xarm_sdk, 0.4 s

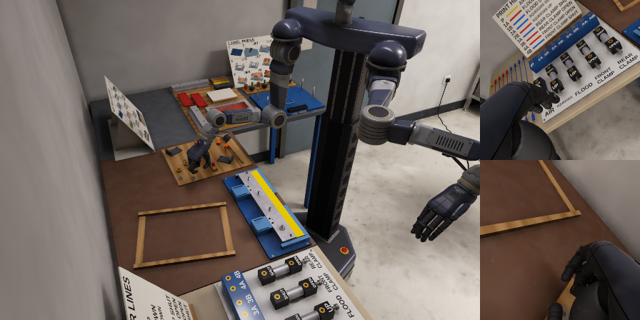R 520 -294 77, 0 2 -100, 100 -10 0, 17, tips 17 24 107, 17 70 108, 6 43 74, -10 40 66, -21 39 60. L 401 560 274, 0 0 -100, -92 38 0, 96, tips 15 12 123, 21 -106 124, 4 -106 125, -13 -107 122, -28 -104 102. Base. Camera 1257 632 1014, -58 -55 -60, -68 73 -1
right.set_servo_cartesian([519.7, -294.2, 77.0, -179.9, -1.0, 84.4])
right.set_gripper_position(153)
right.move_thumb(17.4, 24.2, 106.6)
right.move_index(16.8, 69.7, 108.2)
right.move_middle(6.2, 43.3, 74.0)
right.move_ring(-10.0, 40.5, 65.9)
right.move_little(-21.4, 39.3, 59.7)
left.set_servo_cartesian([400.9, 559.9, 273.5, 179.9, -0.2, -112.6])
left.set_gripper_position(850)
left.move_thumb(15.1, 12.0, 123.1)
left.move_index(21.1, -105.7, 124.2)
left.move_middle(4.0, -106.2, 125.3)
left.move_ring(-12.5, -106.9, 121.5)
left.move_little(-28.1, -104.4, 102.2)
base.move(0.0, 0.0, 0.0)

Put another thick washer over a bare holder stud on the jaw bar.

right.set_servo_cartesian([520.5, -351.0, 40.9, -180.1, -0.3, 81.2])
right.set_gripper_position(158)
right.move_index(16.9, 70.4, 108.1)
right.move_middle(6.2, 43.3, 74.1)
right.move_ring(-10.0, 40.6, 65.5)
right.move_little(-21.0, 39.4, 59.6)
left.set_servo_cartesian([401.1, 559.6, 273.6, 179.8, -0.3, -112.6])
base.move(0.1, 0.0, 0.0)
